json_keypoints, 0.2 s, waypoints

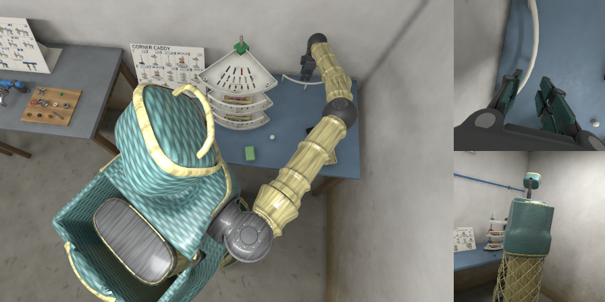R 948 78 142, 0 0 -100, -84 -55 0, 36. Base. Camera 52 -221 1297, 22 27 -94, 66 -75 -6
{"arm": {"points": [948.7, 78.6, 262.5, 971.6, 93.7, 142.4, 925.0, 63.0, 142.6]}, "base": [0.0, 0.0, 0.000]}

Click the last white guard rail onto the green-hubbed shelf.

{"arm": {"points": [949.0, 78.0, 260.2, 971.8, 93.5, 140.1, 925.3, 62.9, 140.2]}}
